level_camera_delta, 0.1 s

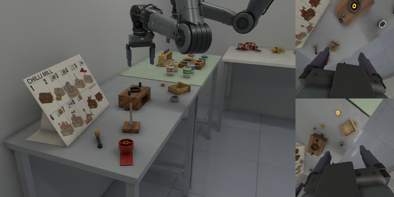R 159 268 1469, 0 100 0, 95 0 31, 94. L -31 313 1173, 0 100 0, 95 0 31, 94. Base. Camera 581, 0 38 92, 100 0 0

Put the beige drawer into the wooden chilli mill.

R500500500500500500500 L500500500500500500500 B519490574
